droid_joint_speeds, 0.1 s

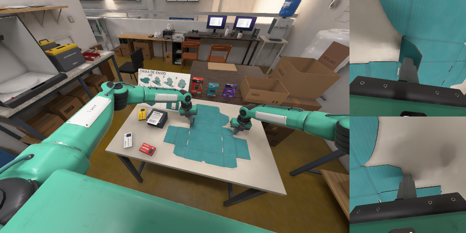R joints 87 31 -122 68 101 -58 35, 693 -275 12, -1 0 -100, 0 -100 0, 0. L joints 82 18 -106 67 104 -56 44, 692 33 59, -1 -31 -95, 1 -95 31, 0. Torso joints 748. Base. Camera 134 18 679, 67 16 -73, 24 -97 0

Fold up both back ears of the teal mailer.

[0.00, 0.00, 0.00, 0.00, 0.00, 0.00, 0.00, 1.00, -0.09, -0.27, -0.02, -0.25, -0.08, -0.02, 0.07, 1.00, 0.000, 0.000, 0.000, 0.00]
